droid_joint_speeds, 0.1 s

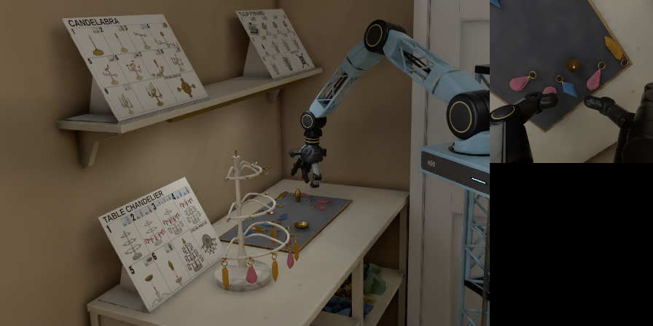R joints 88 61 18 82 -20 37 29, 260 -762 81, 7 -4 -100, -4 -100 4, 43, tips 0 -34 158, 30 125 157, 0 32 160, -30 125 157. Torso joints 652. Base. Camera 1190 1319 788, -29 -92 -26, -95 31 -5

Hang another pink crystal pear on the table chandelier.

[-0.25, 0.41, -0.22, -0.78, -0.05, 0.46, 0.01, 0.72, 0.000, 0.000, 0.000, 0.000, 0.000, 0.000, 0.000, 0.000, 0.000, 0.000, 0.000, 0.000, 0.002, 0.000, 0.000, 0.00]
